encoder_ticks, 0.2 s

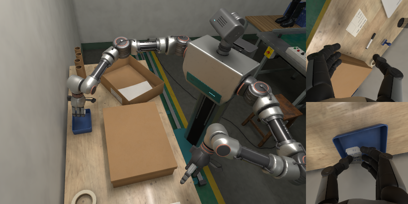R joints 90 35 -104 65 91 -75 -25, 741 -394 97, 8 -6 -99, 57 82 0, 21, tips 0 -19 144, 23 17 146, 0 19 147, -23 18 146. L joints 78 61 -70 117 -115 86 62, 557 295 204, 49 3 -87, 86 14 49, 82, tips 0 51 145, 23 -49 147, 0 -49 147, -23 -49 147. Torso joints 700. Base. Camera 945 404 1022, -49 -48 -73, -76 64 9
3073,2450,867,2783,3080,1193,1761,21,0,-19,144,23,17,146,0,19,147,-23,18,146,2940,2741,1257,3377,734,3023,2751,82,0,51,145,23,-49,147,0,-49,147,-23,-49,147,700,0,0,2048

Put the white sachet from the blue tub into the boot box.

3076,2451,869,2783,3080,1188,1761,6,0,-16,143,23,16,146,0,16,146,-23,16,146,2940,2740,1256,3376,734,3023,2751,82,0,51,145,23,-49,147,0,-49,147,-23,-49,147,700,0,0,2048
